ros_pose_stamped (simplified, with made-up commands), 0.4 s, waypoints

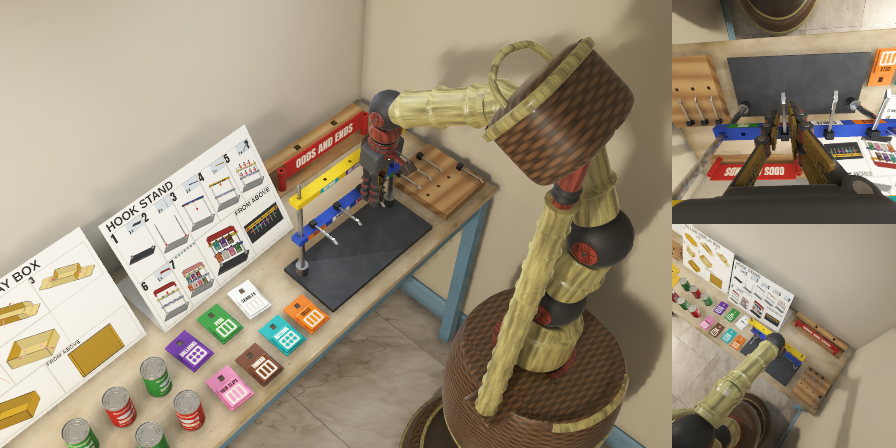R 488 127 179, 8 2 -100, -22 98 0, 14. Base. Camera -422 840 1481, 52 -35 -78, -54 -84 1
pose: {position: {x: 0.4879, y: 0.1268, z: 0.1788}, orientation: {x: -0.110, y: 0.993, z: 0.003, w: 0.041}}
gripper: {position: 0.0140}
base: {forward: 0.0000, left: 0.0000, turn_left: 0.000}

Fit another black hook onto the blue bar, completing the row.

pose: {position: {x: 0.4702, y: 0.1108, z: 0.2006}, orientation: {x: -0.109, y: 0.993, z: 0.004, w: 0.043}}
gripper: {position: 0.0149}
base: {forward: -0.0002, left: 0.0001, turn_left: 0.000}
